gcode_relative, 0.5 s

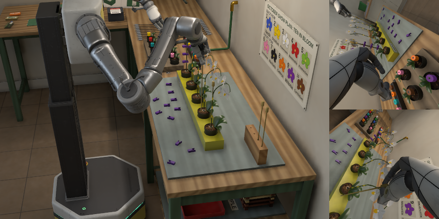R 538 -337 359, 33 -11 -94, 28 96 -2, 0, tips 18 40 122, 19 62 123, 7 48 68, -11 47 60. L 463 378 221, 50 4 -87, -8 100 0, 13, tips 16 -30 123, 18 -71 124, 7 -47 80, -11 -44 71. Base. Camera 133 -1901 1163, 12 83 -54, 99 -16 -2

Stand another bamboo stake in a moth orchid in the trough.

T1 G91 G1 X9.7 Y30.0 Z-7.2 A0.1 B-0.1 C0.4 S0.5
T2 G91 G1 X0.0 Y0.4 Z-0.2 A0.0 B0.0 C0.0 S12.4
